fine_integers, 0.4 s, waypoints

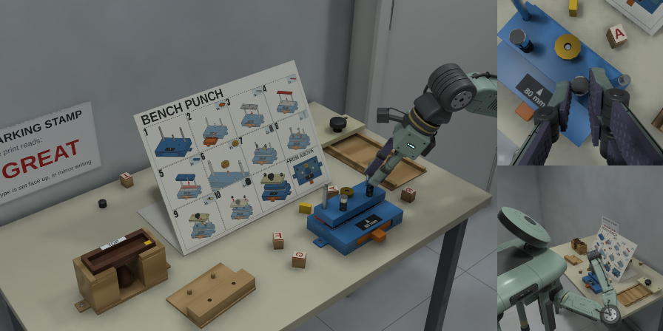R 609 -28 915, 43 18 -88, 41 -91 1, 15. Base. Camera 171 993 1657, 50 -66 -55, -80 -60 -1
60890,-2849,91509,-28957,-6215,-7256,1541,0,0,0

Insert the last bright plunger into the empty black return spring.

60891,-2844,90097,-28964,-6210,-7266,771,6,16,0
